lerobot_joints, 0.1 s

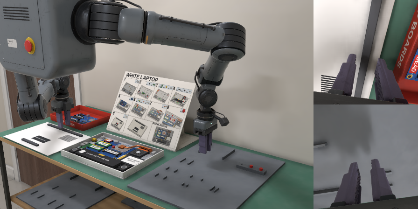R joints 78 46 -113 92 -58 -9 43, 454 -294 72, 0 0 -100, -100 -3 0, 20. L joints 0 -7 44 102 -39 -99 -96, 345 433 43, 0 0 -100, 100 0 0, 32. Torso joints 531. Base. Camera -691 -1025 671, 73 62 -30, 64 -77 -2
{"right_j1.pos": 78.1, "right_j2.pos": 45.8, "right_j3.pos": -113.4, "right_j4.pos": 92.0, "right_j5.pos": -58.3, "right_j6.pos": -9.2, "right_j7.pos": 43.5, "right_grip.pos": 22, "left_j1.pos": 0.3, "left_j2.pos": -7.0, "left_j3.pos": 43.8, "left_j4.pos": 101.8, "left_j5.pos": -38.6, "left_j6.pos": -99.0, "left_j7.pos": -95.7, "left_grip.pos": 34, "t1.pos": 531.5, "forward.pos": 0.0, "left.pos": 0.0, "turn_left.pos": 0.0}

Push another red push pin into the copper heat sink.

{"right_j1.pos": 78.7, "right_j2.pos": 48.8, "right_j3.pos": -114.0, "right_j4.pos": 86.2, "right_j5.pos": -57.1, "right_j6.pos": -5.4, "right_j7.pos": 35.7, "right_grip.pos": 22, "left_j1.pos": 0.2, "left_j2.pos": -6.9, "left_j3.pos": 43.7, "left_j4.pos": 101.7, "left_j5.pos": -38.6, "left_j6.pos": -98.9, "left_j7.pos": -95.6, "left_grip.pos": 34, "t1.pos": 532.1, "forward.pos": 0.0, "left.pos": 0.1, "turn_left.pos": 0.0}
